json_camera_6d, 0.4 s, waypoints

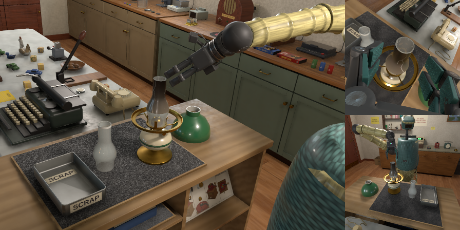R 16 -131 1094, -72 38 58, 45 -38 81, 74. Camera 742, 8 -88 -47
{"arm": {"position": [0.016, -0.131, 1.094], "rotation": [-0.527, -0.844, -0.097, 0.454, -0.376, 0.808], "gripper": 0.074}}

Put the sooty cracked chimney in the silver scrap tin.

{"arm": {"position": [-0.050, -0.096, 1.148], "rotation": [-0.528, -0.844, -0.094, 0.456, -0.375, 0.807], "gripper": 0.074}}
